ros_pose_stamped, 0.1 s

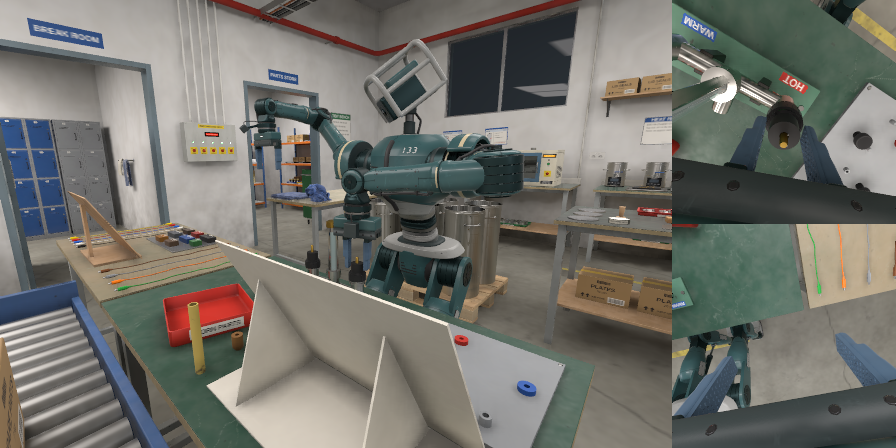R 285 -437 363, 0 0 -100, 0 -100 0, 110. L 392 85 128, 0 -1 -100, -29 96 -1, 39. Base. Camera 984 591 395, -70 -68 -20, -70 72 -2
right_pose: {position: {x: 0.2853, y: -0.4368, z: 0.3629}, orientation: {x: 1.000, y: 0.000, z: 0.000, w: 0.000}}
right_gripper: {position: 0.1100}
left_pose: {position: {x: 0.3922, y: 0.0850, z: 0.1284}, orientation: {x: 0.145, y: -0.989, z: 0.004, w: 0.002}}
left_gripper: {position: 0.0394}
base: {forward: 0.0000, left: 0.0000, turn_left: 0.000}

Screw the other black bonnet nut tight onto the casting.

right_pose: {position: {x: 0.2853, y: -0.4368, z: 0.3627}, orientation: {x: 1.000, y: 0.000, z: 0.000, w: 0.000}}
left_pose: {position: {x: 0.3924, y: 0.0849, z: 0.1284}, orientation: {x: 0.380, y: -0.925, z: 0.000, w: 0.003}}
base: {forward: -0.0001, left: 0.0002, turn_left: 0.000}
